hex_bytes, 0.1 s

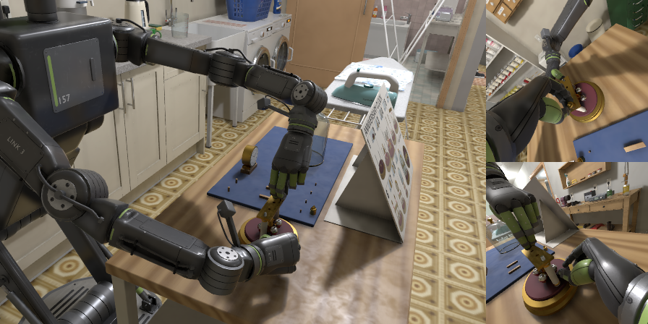R 111 552 679, 10 54 84, 98 -21 2, 0, tips 18 37 124, 16 57 126, 6 44 75, -10 40 66, -21 39 59. L 116 482 764, 1 100 0, 38 0 93, 0, tips 8 -42 122, 23 -60 125, 7 -53 124, -10 -42 56, -22 -42 51. Base. Camera 596, 3 47 88, 100 -6 0

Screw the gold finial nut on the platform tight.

80F7FF7FB800800800E9D8008008008008008008008008008008008008008008008048067E9800800800FFF7D18428288027D880E8037DA81A800800800800800800800800800
